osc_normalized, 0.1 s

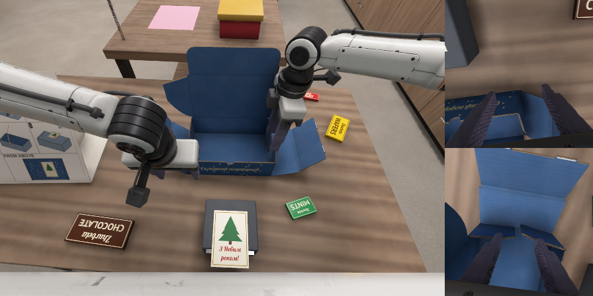R 503 -143 86, -3 4 -100, -100 1 3, 54. L 384 108 96, 24 -1 -97, 2 100 0, 75. Base. Head 0 55. Camera 141 1 552, 58 0 -82, 0 -100 0

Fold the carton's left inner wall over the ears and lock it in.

[0.000, 0.000, 0.000, 0.000, 0.000, 0.000, 0.15, 0.008, 0.140, 0.019, 0.002, 0.033, -0.001, -0.17, 0.000, 0.000, 0.000, 0.000, 0.000]
